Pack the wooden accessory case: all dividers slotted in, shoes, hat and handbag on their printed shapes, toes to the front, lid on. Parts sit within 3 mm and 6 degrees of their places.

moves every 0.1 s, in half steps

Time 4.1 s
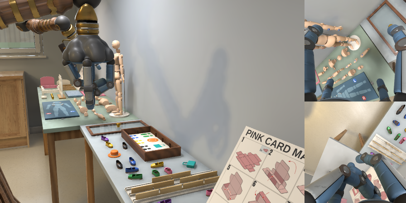C512 R459540440500600500599500514000t500534616i515500679m500493641r485500679e359488419 L411531676549579537548511413195t500610679i610500679m500390679r390500679e296469715

L489492526501498494500e494452522
Rm500492488 L494494513
Rt500500505
Rt500500506
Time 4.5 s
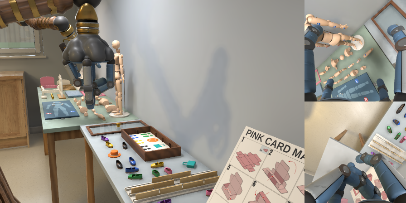C512 R459540440500600500599500513000t500535615i515500679m500493639r485500679e359488419 L410530680550578537549510413195t500610679i610500679m500390679r390500679e294462718

hold
hold
hold
hold
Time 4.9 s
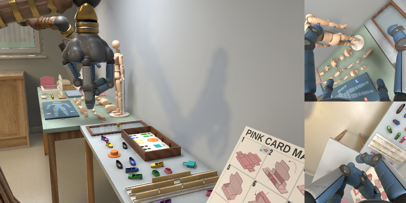C512 R459540439500600500599500513000t500535616i515500679m500493640r485500679e359488419 L410530679550578537549510413195t500610679i610500679m500390679r390500679e294462718

Rt500499505 L497498501
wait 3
Rt500500506 B501499501
L497500501 B506494509
B516485524
